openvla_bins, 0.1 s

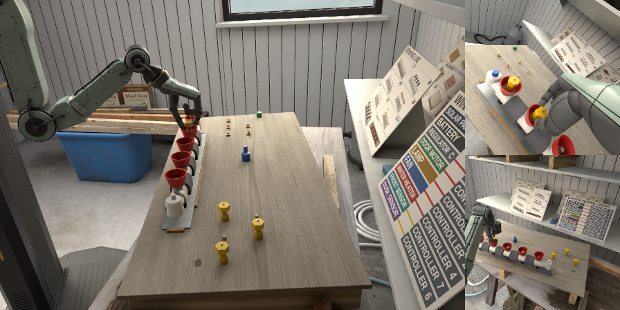R -146 -111 1185, 9 89 45, 95 -21 23, 15, tips 15 32 149, 24 79 150, 8 54 84, -13 50 75. Base. Camera 1264, -7 -90 -44

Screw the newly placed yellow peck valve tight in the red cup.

128 128 128 128 128 128 12 125 131 128 131 125 128 128 128 128 128 128 128 128 128 128
